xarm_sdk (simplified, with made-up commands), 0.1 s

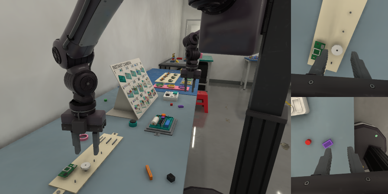R 288 -240 111, 0 0 -100, -94 -34 0, 30. L 287 474 74, 0 -1 -100, -82 -57 0, 44. Base. Camera -124 742 391, 57 -76 -31, -80 -61 3
right.set_servo_cartesian([288.4, -239.6, 110.8, 180.0, -0.1, -69.9])
right.set_gripper_position(234)
left.set_servo_cartesian([286.8, 474.0, 74.0, 179.9, -0.3, -55.3])
left.set_gripper_position(341)
base.move(0.0, 0.0, 0.0)

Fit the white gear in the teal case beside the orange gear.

right.set_servo_cartesian([288.6, -239.7, 110.8, 179.9, -0.1, -69.9])
left.set_servo_cartesian([286.3, 484.7, 62.6, 179.8, -0.2, -55.1])
base.move(0.1, 0.0, 0.0)
